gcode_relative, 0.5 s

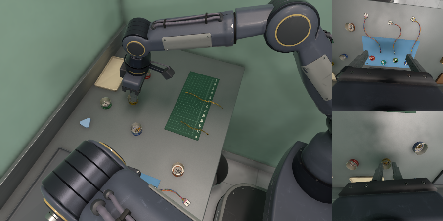R 653 -150 53, 15 2 -99, -13 99 0, 26. L 507 189 153, 0 0 -100, 0 100 0, 110. Camera 402 225 622, 20 -51 -83, -93 -37 0

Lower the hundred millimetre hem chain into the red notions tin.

T1 G91 G1 X-106.4 Y12.2 Z0.1 A-0.6 B5.6 C-10.6 S27.8
